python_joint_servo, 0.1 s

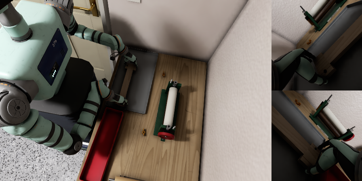R joints 29 14 -75 103 27 -112 122, 308 22 809, 0 0 -100, 100 -4 1, 42, tips 14 3 105, 14 77 106, 6 37 53. L joints -18 26 -7 119 34 -68 31, 319 297 810, 0 0 -100, -100 4 0, 42, tips 13 -2 105, 13 -77 107, 6 -37 53. Torso joints 335. Base. Camera 454 -355 1795, -7 44 -90, 98 19 2
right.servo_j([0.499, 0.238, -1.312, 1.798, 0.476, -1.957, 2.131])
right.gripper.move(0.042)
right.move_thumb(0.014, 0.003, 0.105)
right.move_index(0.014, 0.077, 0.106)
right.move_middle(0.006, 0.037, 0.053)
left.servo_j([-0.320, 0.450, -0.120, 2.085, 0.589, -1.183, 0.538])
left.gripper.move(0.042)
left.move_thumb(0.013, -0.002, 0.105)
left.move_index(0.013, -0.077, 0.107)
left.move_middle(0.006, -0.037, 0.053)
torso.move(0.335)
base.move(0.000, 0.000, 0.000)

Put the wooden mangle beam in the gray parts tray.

right.servo_j([0.517, 0.240, -1.329, 1.790, 0.489, -1.953, 2.150])
right.gripper.move(0.026)
right.move_thumb(0.016, 0.037, 0.100)
right.move_index(0.016, 0.042, 0.100)
left.servo_j([-0.318, 0.449, -0.122, 2.078, 0.585, -1.176, 0.534])
left.gripper.move(0.027)
left.move_thumb(0.015, -0.035, 0.100)
left.move_index(0.014, -0.047, 0.105)
